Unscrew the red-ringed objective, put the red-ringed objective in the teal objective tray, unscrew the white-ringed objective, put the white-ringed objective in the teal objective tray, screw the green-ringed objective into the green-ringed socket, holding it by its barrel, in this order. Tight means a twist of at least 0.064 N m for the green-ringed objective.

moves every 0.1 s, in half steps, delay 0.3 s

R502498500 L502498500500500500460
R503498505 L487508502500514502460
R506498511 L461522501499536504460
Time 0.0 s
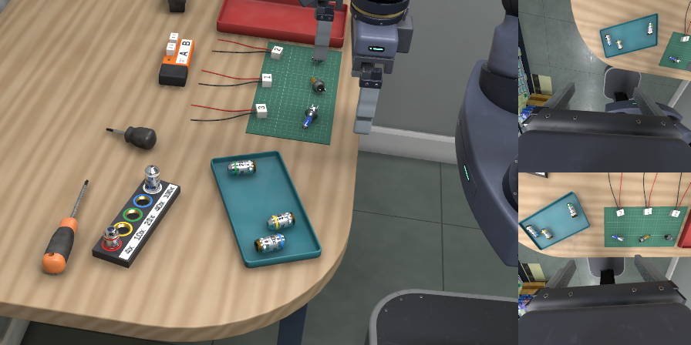C541 R534683542500600500506500600110e596601585 L541661471500600500506500600110e617598454

R507500517 L435534501499558506500
R507500519 L419544500497572508460
R507500517 L413548499496580510460
R509498518 L409550498494582509470
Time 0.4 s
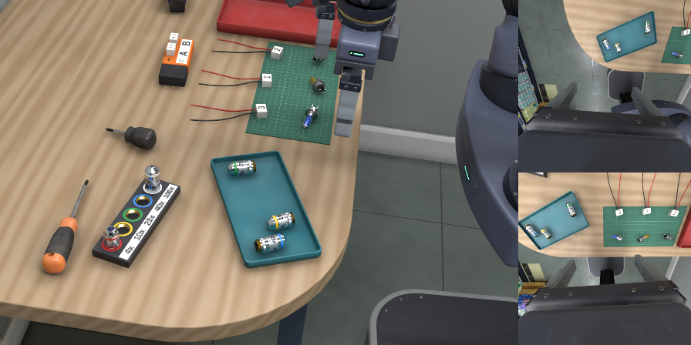C541 R535683544500600500506500600110e597601586 L533666471498600500530500595089e611598456

R509498516 L409548498492580511500
R509498518 L409550500492582511500
R507498517 L409550498490582508500
R507498517 L407550500490582508500
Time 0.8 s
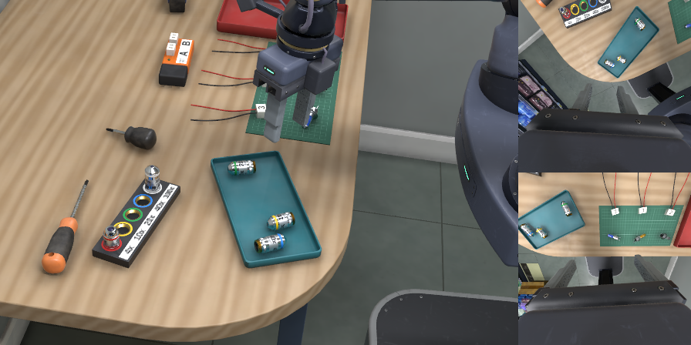C541 R536683547500600500506500600110e599600589 L513677471492600499579507561045e594603457

R507500516 L409548500488580510500
R509500516 L407550500486582510500
R507498517 L409548498486580510500
R507498517 L409548498484580509500
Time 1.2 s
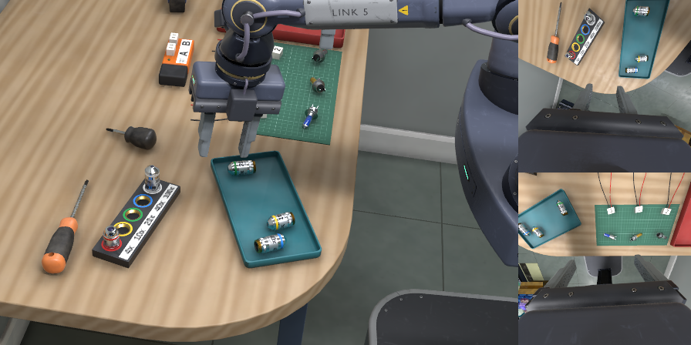C541 R537683551500600500506500600110e600600591 L493688471486599499599514504045e577614457

R509498516 L409548500484580509500
R509498516 L411550501482578509500
R509498518 L421556498482570509500
R507500517 L437564499486556508500
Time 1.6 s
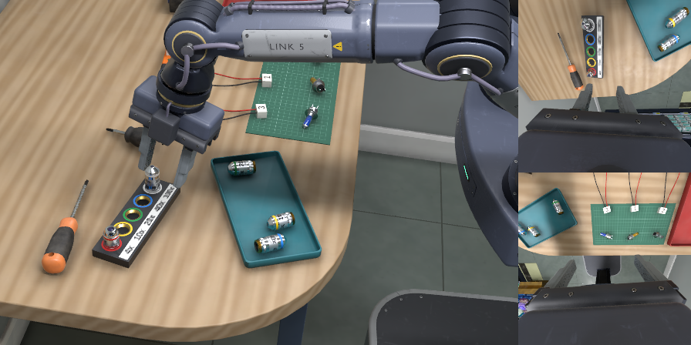C541 R539683554500600500506500600110e602599593 L473699471480598499583516446045e561629459

R507500516 L462564499491534507500
R507498516 L484560501495514503500
R508498512 L500536500
L502516500
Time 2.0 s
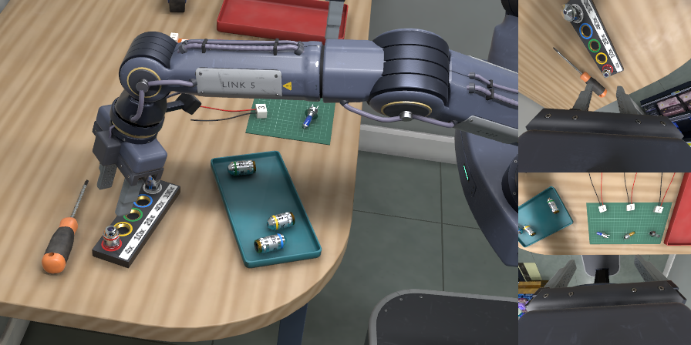C541 R540683557500600500506500600110e604599594 L459711471475597499554513417045e552643462

L502500500
hold
hold
hold
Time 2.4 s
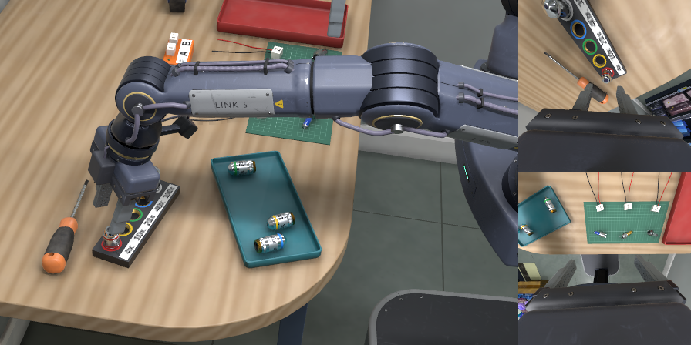C541 R540683559500600500506500600110e605598596 L458718471475597498551512415045e550648462

hold
R504498503 L504494503
hold
R504498501 L504496501
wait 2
L504506501498510500494
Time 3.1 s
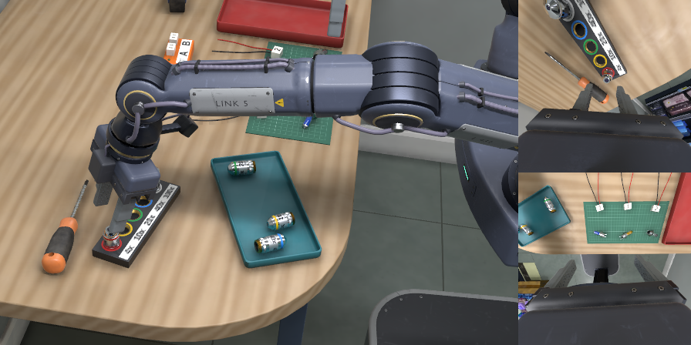C541 R541683559500600500506500600110e606598596 L459718471475597498551512415045e551647462

L504514503496518501500
L504522503494524501500
L506524501492528499500
L504528501492530499500
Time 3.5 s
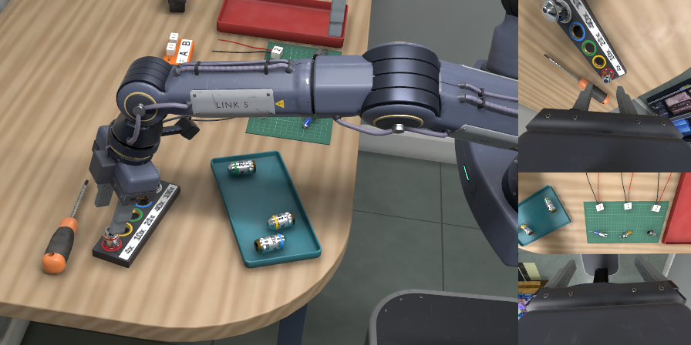C541 R541682559500600500506500600110e606598596 L459719471474597499546511412040e550647461

L504528501492530501500
L504526501492528501500
L502518500494522501500
L502510502496512499500
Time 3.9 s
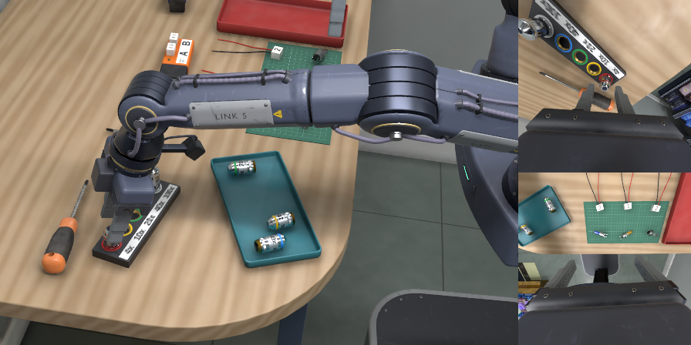C541 R541683559500600500506500600110e606598596 L459726471474597499526505403039e550650461

hold
hold
L502496500500500500494
L502498500
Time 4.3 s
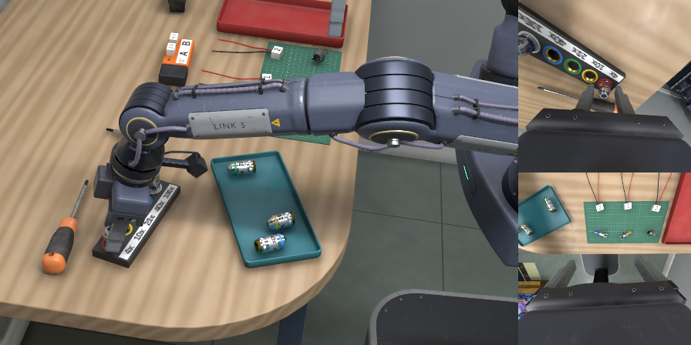C541 R541683559500600500506500600110e606598596 L459728471475597498515502401039e549652461

hold
hold
hold
L504498501500500500494
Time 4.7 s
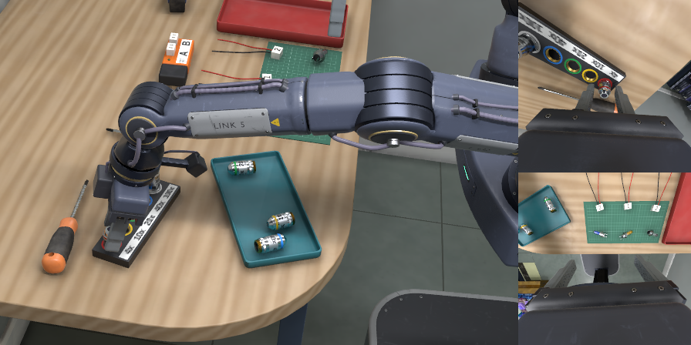C541 R541682559500600500506500600110e606598596 L459728471475597498515502401038e549652461

hold
L502498500500500500494
hold
L502498500500500502494
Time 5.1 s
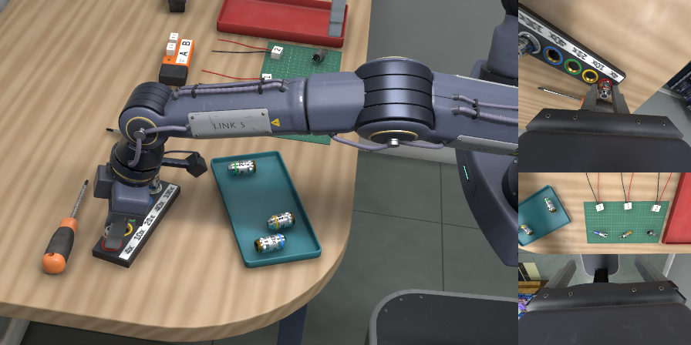C541 R541682559500600500506500600110e606598596 L459728471475597498515502401027e549652460

hold
hold
hold
hold
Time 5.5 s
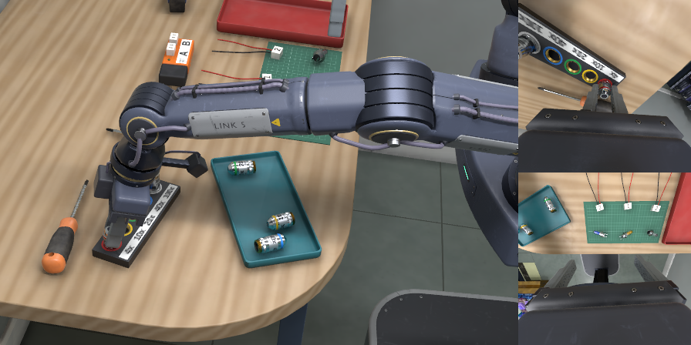C541 R541682559500600500506500600110e606598596 L459728471474597498515502401022e549651460

L502498500512456500500
L502498500524412502500
L502498500528394503500
L502498500530394503500
L502500500530394503500
L504500499530392503500
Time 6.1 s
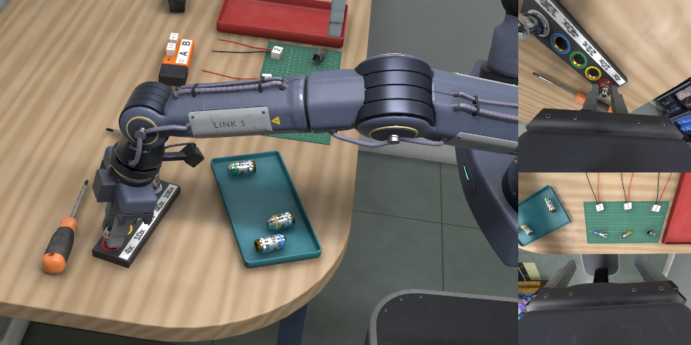C541 R541683559500600500506500600110e606598596 L459728471474597498554512416023e549650462

L504500499530392503504
L504502499530394503500
L504502499530394503500
L504502499528394503500
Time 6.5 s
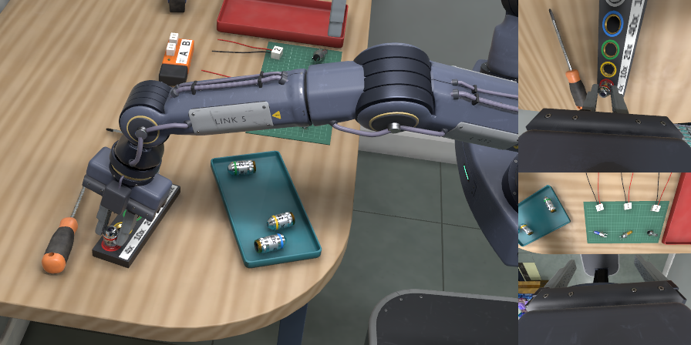C541 R541683559500600500506500600110e606598596 L459728471474597498595525484024e549649465

L504502499528394501500
L504502499528394501500
R502498500 L504504499528394501500
L504504501528394501500
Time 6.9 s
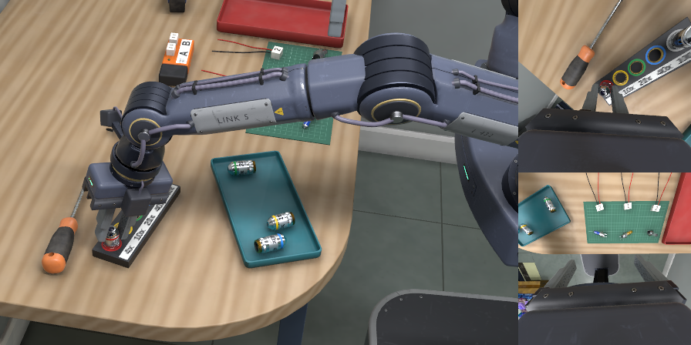C541 R541683559500600500506500600110e606598596 L459728471473596499576522561024e549647467

L504504501528394501500
L504502501528394501504
L504500501528394501500
L504500501530392501500
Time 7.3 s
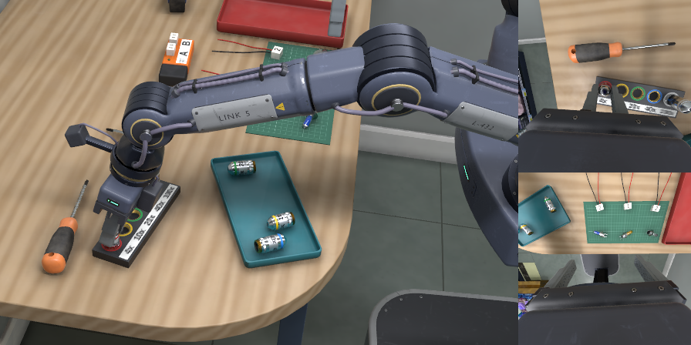C541 R541682559500600500506500600110e606598596 L459728471473596499508504600023e549646471

L504500501530394503500
L504500501530394503500
L504500501530396503504e497504504
L504502501530394503500
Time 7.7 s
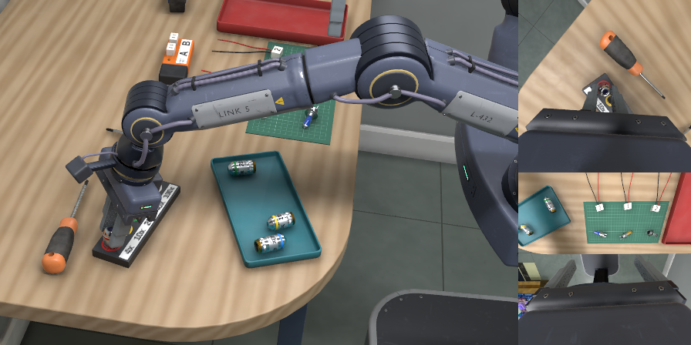C541 R541682559500600500506500600110e606598596 L459728471474597497442487581023e549646474

L504502501530396503500
L504502501530396503500
L504502499528394503500
L504502499528394503500
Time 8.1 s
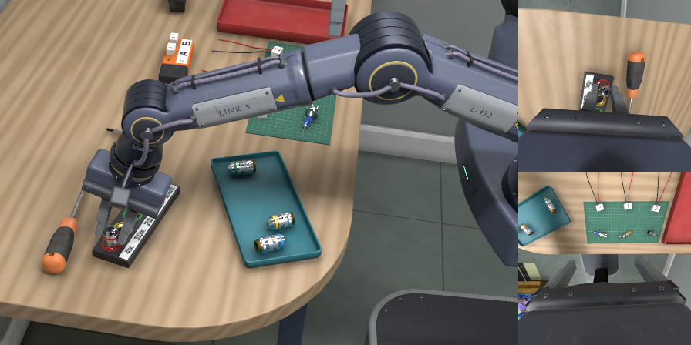C541 R541682559500600500506500600110e606598596 L459728471475597498403475501024e548646477

L504502499528392503500
L504504501526398501510
L504504501516434499509
L502498500506476501500
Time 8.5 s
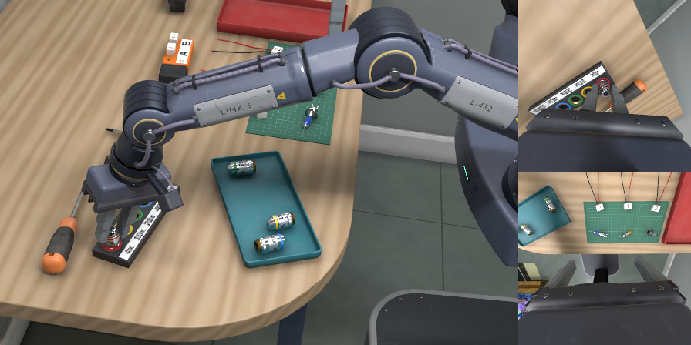C541 R541682559500600500506500600110e606598596 L459728471474597499433481428023e548646480

L504496501502494502500
hold
L502498500
hold
